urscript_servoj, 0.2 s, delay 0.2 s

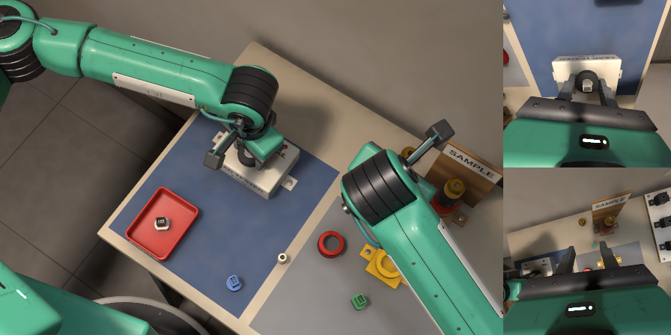R joints 98 79 -75 132 -104 95 69, 488 -393 216, 50 -17 -85, -33 -95 0, 48. L joints 89 -1 -89 87 -91 91 -119, 503 -149 64, 0 0 -100, 45 89 0, 45. Torso joints 514. Camera 77 -312 1152, 34 13 -93, 34 -94 0
servoj([1.7046, 1.3730, -1.3126, 2.3050, -1.8188, 1.6607, 1.2092]) # right
rq_move(143) # right
servoj([1.5505, -0.0198, -1.5484, 1.5214, -1.5920, 1.5899, -2.0684]) # left
rq_move(151) # left
set_torso([0.514])

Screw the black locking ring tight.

servoj([1.5554, -0.0213, -1.5538, 1.5196, -1.5917, 1.5888, -2.3632]) # left
rq_move(116) # left
